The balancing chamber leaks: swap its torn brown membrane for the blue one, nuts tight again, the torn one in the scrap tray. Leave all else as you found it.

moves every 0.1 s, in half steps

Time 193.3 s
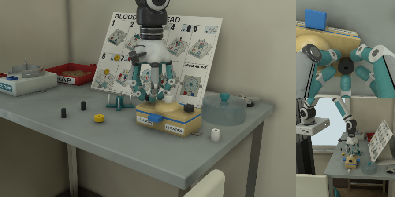C517 R502564466500600500473500596034t500475647i524492646m515520646r485521647l476492646e441423438

R498498499500394500500
R498498499500396500500
R499498497500396500500
R499498497500394500500
R499498497500394500500
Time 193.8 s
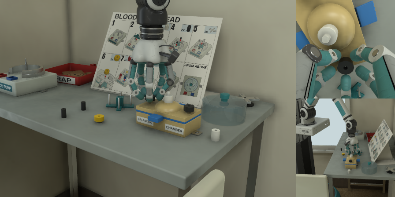C517 R501564466499600500404499529034t500475647i524492646m515520646r485521647l476492646e442423438

R498500499501400498500
R498502499501424498500
R498502499500452500500t500502500i499501500m499499500r501498500l501500500
R499502497500478500500t500506500i496502500m497496500r503496500l504501500
R501500498500494500500r503496500
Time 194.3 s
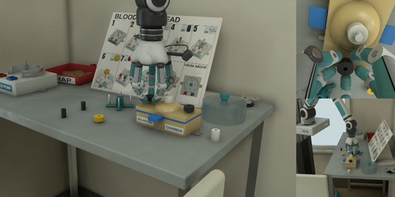C517 R502565466500600500402500479028t500479647i522493646m513518647r487519647l478493646e442424439

Rt500506500i496501500m497496500r503495500l504501500
R498498499t500506500i495501500m497496500r503495500l504502500
Rt500501499m497496500r500499499l504502500
Rt500500499i495501500m500500499r500500499l504502500
R498500499500506500500t500508497i494502497m495494496r506492496l506502497
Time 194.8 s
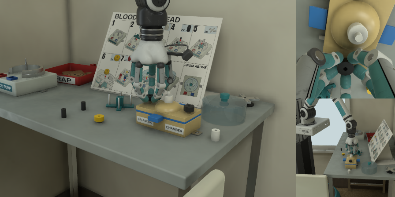C517 R502564466500600500402500479024t500480647i518494647m512516647r488517647l482494647e442424439

R498500499500542500500t500517492i484506490m489485489r512482489l516505490
R498498499500582500500t500523487i475509481m483477482r518475481l526508482
R498498499500600500500t500523486i473510480m482476480r518473479l527508481
R498498499500602500500l527507481
R498498499501604498500r516473479
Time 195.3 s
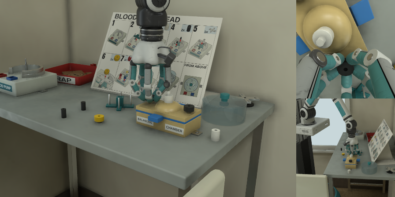C517 R501565466500600500417500556020t500483647i516494646m511514646r490516647l483495646e442424439

R498498499501604498500i475511481r516473480
R498498499500602500500
R500498500502602501500
R501498498502604501500
R501498498500604500500
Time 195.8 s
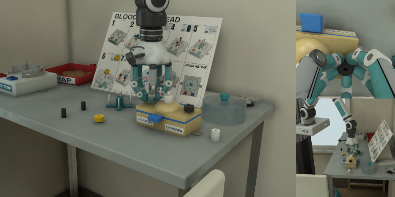C517 R501565466500600500500500600020t500483647i516494646m511514646r490516647l483495646e442424439

R501498498500602500500
R501498498500602500500i475512481r515473479l527506481
R501498498500604500500
R501498498501604498500
R501498498501602498500
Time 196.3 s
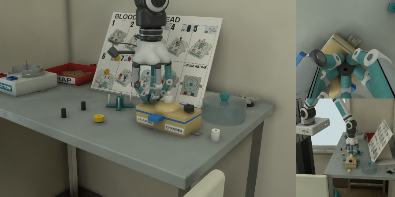C517 R501565466500600500583500556020t500483647i516494646m510514646r490516647l483495646e442424439

R501498498502602501500
R501498498502602501500
R499498497501602498500
R499498497501604498500
R499498497500604500500i475513481m483477481r515473480l527506481
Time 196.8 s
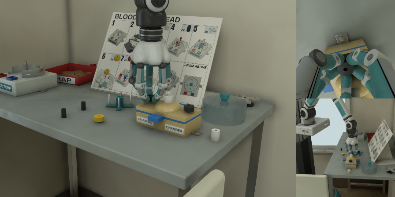C517 R501565467500600500593500463019t500483647i516494646m510514646r490516647l483495646e442424439

R499498497500602500500
R499498497500602500500
R499498497501604498500
R499498497501604498500
R499498497500602500500
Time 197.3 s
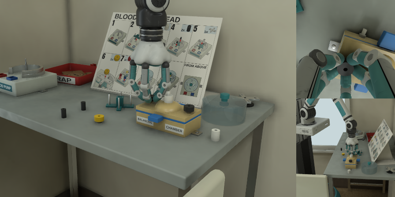C517 R502565467500600500521500402020t500483647i516494646m510514646r489515647l483494646e442424439

R499498497502602501500
R499498497501602498500
R499498497500604500500
R499498497500604500500
R499498497500596500500t500518490i481509487m487482487r512479486l521505487
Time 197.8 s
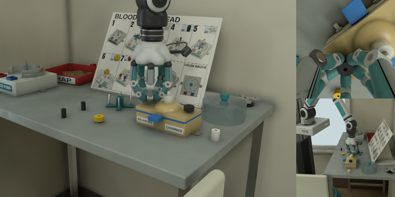C517 R502565466500600500431500427020t500483647i516495646m510514646r489515647l483494646e442424439

R498498499500558500500t500506497i493504496m496494496r504492496l508502496
R498498499500520500500t500499500i501500500m501500500r501500500l501500500
Rr500501500l499500500
Rt500499500m500500499
Ri500500499m500500499r499500499l500500499
Rt500498499i502500499m501502499r498502499l498499499
Rt500493499i506498500m503505500r496504499l494497500
